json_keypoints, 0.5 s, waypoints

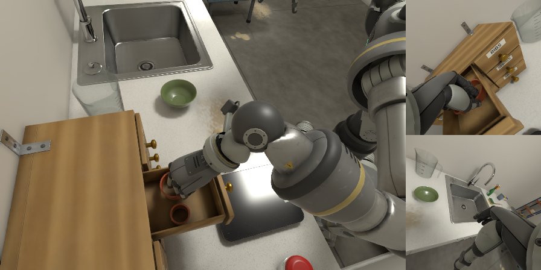R 481 82 292, 0 0 -100, 100 0 0, 81, tips 13 -10 103, 18 89 104, 3 90 105, -11 90 102, -24 88 86. L 442 620 173, 0 0 -100, -71 -70 0, 0, tips 13 -33 105, 20 -45 106, 5 -46 105, -8 -34 55, -18 -33 50. Camera 350 774 606, 23 -51 -83, -87 -50 7
{"right": {"points": [481.2, 82.5, 411.7, 430.8, 82.4, 291.8, 531.4, 82.5, 291.7], "thumb": [12.5, -10.3, 103.3], "index": [17.8, 89.0, 104.3], "middle": [3.3, 89.6, 105.3], "ring": [-10.6, 89.9, 102.2], "little": [-23.7, 87.8, 85.8]}, "left": {"points": [441.9, 619.6, 293.0, 435.0, 612.6, 173.0, 449.3, 626.8, 173.0], "thumb": [12.7, -32.7, 104.9], "index": [20.1, -44.5, 105.7], "middle": [5.4, -46.4, 105.4], "ring": [-7.9, -33.8, 55.2], "little": [-17.8, -32.5, 49.6]}}

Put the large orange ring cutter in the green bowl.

{"right": {"points": [481.0, 82.0, 411.9, 430.6, 82.0, 291.9, 531.2, 82.0, 291.8]}, "left": {"points": [439.5, 617.6, 341.9, 432.5, 610.6, 221.8, 446.7, 624.7, 221.9], "thumb": [13.8, -40.7, 101.7], "index": [18.8, -40.4, 103.8], "middle": [4.9, -40.9, 103.4], "ring": [-7.9, -33.7, 51.2], "little": [-16.7, -32.5, 46.2]}}
